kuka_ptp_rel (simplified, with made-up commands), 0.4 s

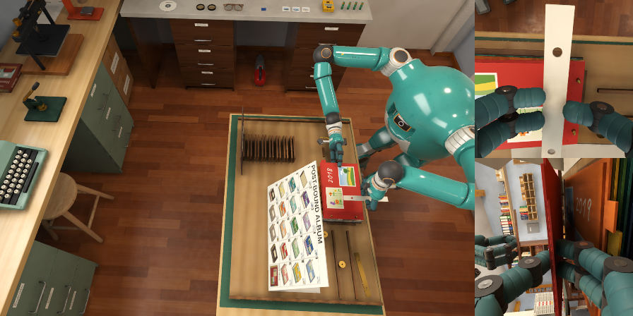R joints 115 55 -110 118 -64 -37 -31, 499 92 878, 37 93 -5, -4 -4 -100, 0, tips 0 -8 145, 12 7 146, -12 8 146. L joints 145 81 -104 97 -65 92 110, 511 282 956, -7 2 -100, 38 93 0, 14, tips 0 16 130, 12 -15 131, -12 -15 131. Torso joints 348. Base. Camera 1105 492 2002, -16 -45 -88, -95 32 0

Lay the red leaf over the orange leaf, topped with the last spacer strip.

R: PTP_REL {A1 9.67, A2 0.49, A3 -4.29, A4 2.43, A5 15.10, A6 7.71, A7 -5.77}
R: GRIP(0.7)
R: SET_thumb({thumb_x 0.0, thumb_y -25.7, thumb_z 14.9})
R: SET_index({index_x 0.0, index_y 21.9, index_z 9.9})
R: SET_middle({middle_x 0.0, middle_y 21.7, middle_z 9.8})
L: GRIP(0.0)
